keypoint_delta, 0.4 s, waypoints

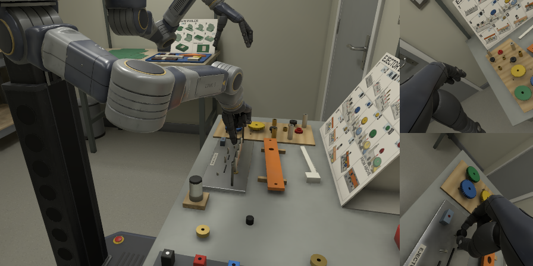R 94 383 796, 13 99 -3, 23 0 97, 4, tips 15 32 124, 16 58 125, 6 45 62, -10 42 56, -22 42 51. L 109 155 1087, 0 100 0, -97 0 24, 96, tips 15 12 123, 21 -106 124, 4 -106 125, -13 -107 122, -28 -104 102. Base. Camera 426, -1 42 91, 100 2 0

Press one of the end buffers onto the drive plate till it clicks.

R500508499500499505498499496t501510497i501492497m500500500r500500500l501499500 L500500500500500500500500500 B500500500
